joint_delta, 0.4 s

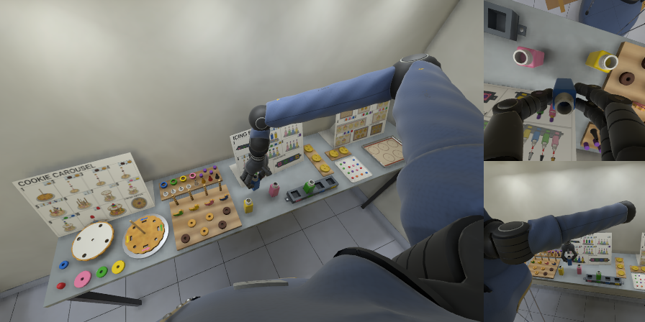R joints 86 44 -111 118 -69 -15 53, 614 -213 118, 1 0 -100, -32 95 0, 32, tips 0 -28 176, 15 26 178, -15 26 178. Torso joints 872. Base. Head -15 50. Camera 140 -19 883, 61 -17 -77, -26 -97 0

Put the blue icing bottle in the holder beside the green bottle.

R580601486557476553251485t500522491i500482494m500482494 T497 B500500500 E501500
